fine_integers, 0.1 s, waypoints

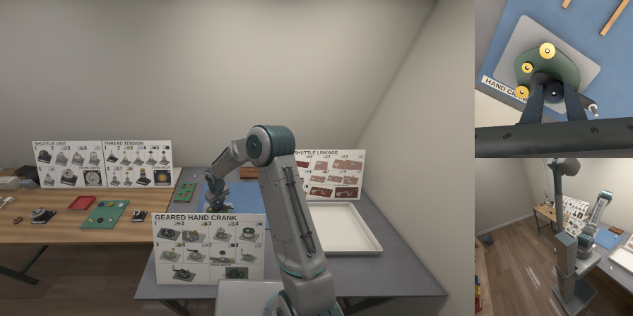R 495 257 89, 1 0 -100, 63 -78 1, 27. Base. Camera 10 153 788, 78 1 -62, 2 -100 0
49546,25724,8898,29605,10416,152,2665,0,0,0

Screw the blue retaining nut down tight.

49426,25523,9119,31335,-1042,136,0,-11,1,-2
